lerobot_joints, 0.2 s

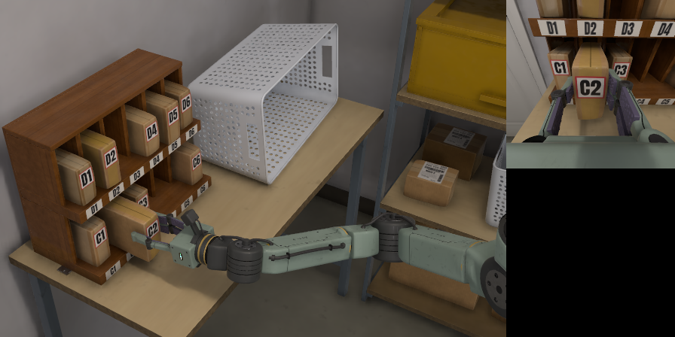R joints 36 63 -81 102 -10 -64 -109, 950 130 104, 99 -1 -13, -1 -100 1, 48. Torso joints 609. Base. Camera 210 920 1037, 42 -69 -59, -85 -52 1
{"j1.pos": 36.1, "j2.pos": 62.7, "j3.pos": -81.0, "j4.pos": 102.3, "j5.pos": -10.1, "j6.pos": -64.3, "j7.pos": -109.3, "grip.pos": 40, "t1.pos": 609.4, "forward.pos": 0.0, "left.pos": 0.0, "turn_left.pos": 0.0}

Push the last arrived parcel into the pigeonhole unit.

{"j1.pos": 32.1, "j2.pos": 64.5, "j3.pos": -79.1, "j4.pos": 93.0, "j5.pos": -10.0, "j6.pos": -58.8, "j7.pos": -108.0, "grip.pos": 32, "t1.pos": 609.5, "forward.pos": 0.0, "left.pos": 0.0, "turn_left.pos": 0.0}
